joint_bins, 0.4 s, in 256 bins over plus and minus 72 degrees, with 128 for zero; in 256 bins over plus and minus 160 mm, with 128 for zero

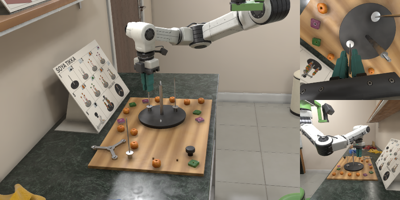R joints 46 63 -76 101 -115 107 171, 779 44 956, 0 0 -100, -84 54 0, 13. Torso joints 457. Base. Camera 475 1347 1494, 20 -89 -41, -98 -20 -6

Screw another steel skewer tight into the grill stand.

130 138 118 127 137 117 87 35 128 128 128 128
